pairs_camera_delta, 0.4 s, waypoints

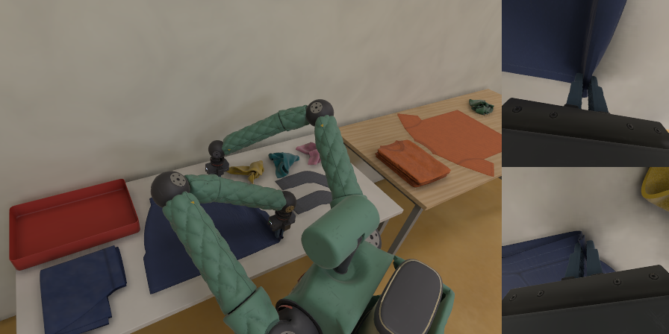R -174 74 1698, -8 76 65, 87 -26 41, 6. L 125 297 1461, -7 75 65, 87 -27 40, 11. Base. Camera 1990, 9 -76 -65

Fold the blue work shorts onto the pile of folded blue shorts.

R: position x=-16 y=-21 z=-33 rotation rx=+1.2 ry=+1.7 rz=-1.6 | L: position x=-29 y=-36 z=-57 rotation rx=+1.5 ry=+2.2 rz=-2.4 grip=-6 | base forward=+0 left=+0 turn_left=+0.0
